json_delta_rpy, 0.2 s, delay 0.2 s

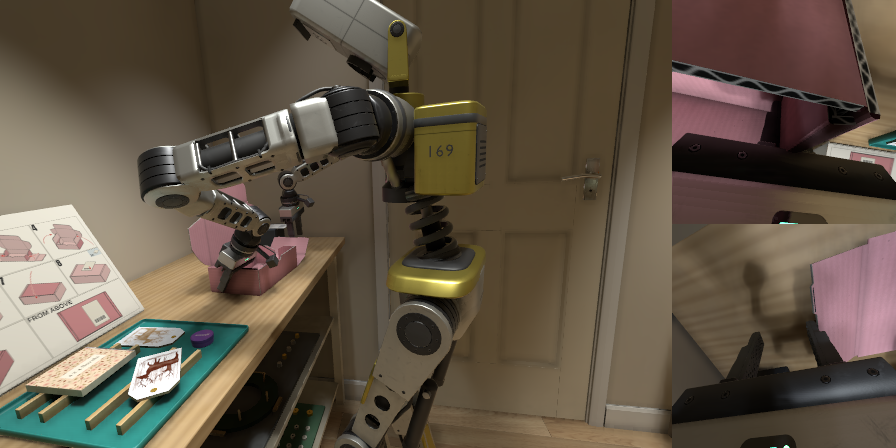R 531 -240 861, 3 -16 -99, -22 96 -17, 55. L 478 150 822, 53 12 -84, -22 97 0, 9. Base. Camera -211 703 1141, 50 -84 -20, -86 -50 -6

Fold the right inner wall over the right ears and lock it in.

{"right": {"position": {"x": -5.4, "y": 26.1, "z": 11.8}, "rotation": {"roll": 0.6, "pitch": 0.3, "yaw": -0.3}, "grip": 0.51}, "left": {"grip": 0.07}}
